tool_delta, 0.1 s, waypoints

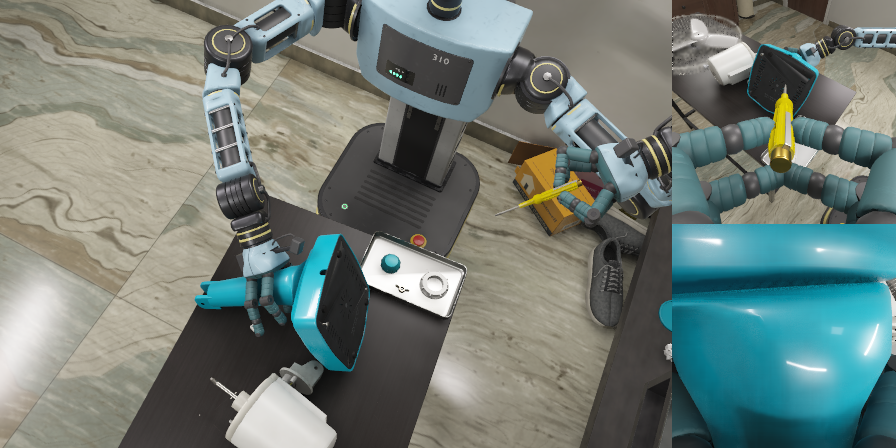R -39 1076 391, 36 54 -77, -49 -59 -64, 62, tips 19 -45 132, 19 33 127, -19 56 134, -19 -39 132. L 365 807 483, -86 47 -20, -26 -5 97, 6, tips 19 10 107, 19 -12 107, -19 -5 108, -19 5 108. Camera 1157, 4 88 47, 100 -5 0

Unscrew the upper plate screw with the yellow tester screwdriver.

R500500500500501501496t500502500i500498494m500495500r500504500 L500500499500500500494t500487489i498519483m500520480r500480480
